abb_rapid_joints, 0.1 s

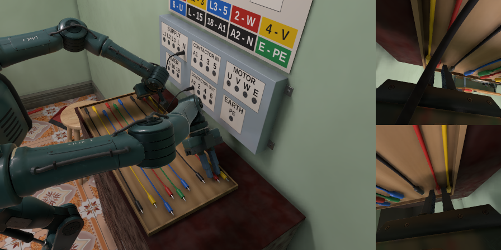R joints 90 13 -113 60 -108 101 -43, 571 -237 867, 0 -67 -74, 100 0 0, 17. L joints 96 11 -125 61 83 -95 138, 572 243 870, 0 67 -74, -100 1 0, 17. Torso joints 353. Base. Camera 190 -631 1465, 45 64 -62, 84 -54 5
T_ROB_R: MoveAbsJ [89.6,13.1,-112.6,59.7,-107.8,101.5,-43.2], vmax, fine, tool0;
T_ROB_R: g_MoveTo 16.8;
T_ROB_L: MoveAbsJ [95.8,11.1,-125.3,60.7,83.4,-94.6,137.8], vmax, fine, tool0;
T_ROB_L: g_MoveTo 16.8;
Set_torso [352.7];
Set_base [0.0,0.0,0.0];

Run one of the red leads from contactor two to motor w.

T_ROB_R: MoveAbsJ [89.3,12.9,-112.6,59.1,-107.9,101.2,-43.4], vmax, fine, tool0;
T_ROB_L: MoveAbsJ [95.2,10.9,-125.3,60.0,83.3,-94.4,137.5], vmax, fine, tool0;
Set_base [0.2,0.0,0.0];
